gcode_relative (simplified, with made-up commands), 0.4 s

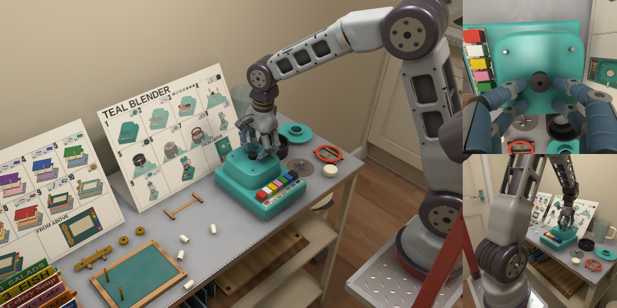R 809 127 116, 1 2 -100, 100 -2 1, 33, tips 19 -25 146, 18 24 146, -18 24 146, -18 -24 146. Base. Camera 139 881 924, 56 -54 -63, -68 -73 2

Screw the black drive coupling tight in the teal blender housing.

G91 G1 X15.2 Y6.4 Z-0.4 A-0.4 B0.0 C49.3 S33.2
